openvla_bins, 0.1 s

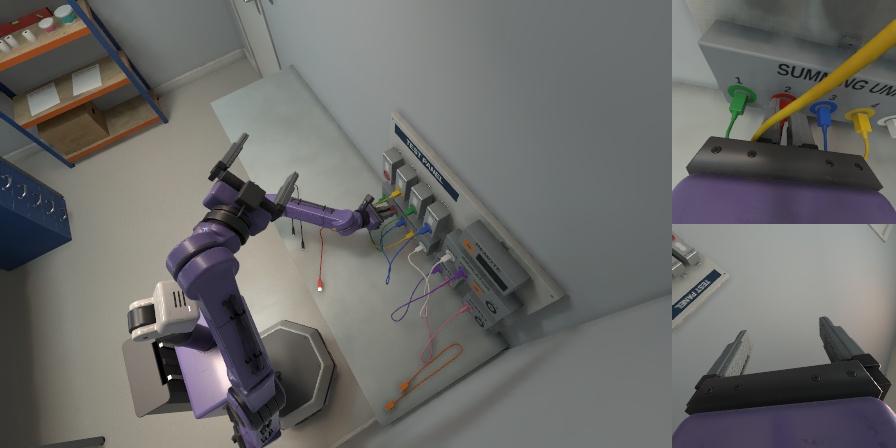R -119 -106 576, 30 -79 54, -74 -55 -39, 94. L 201 -47 1273, 82 -20 54, 48 75 -44, 15. Base. Camera 1235, -12 -45 -89

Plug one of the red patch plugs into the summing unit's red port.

128 128 128 128 128 128 255 128 128 128 127 128 128 89 128 128 128
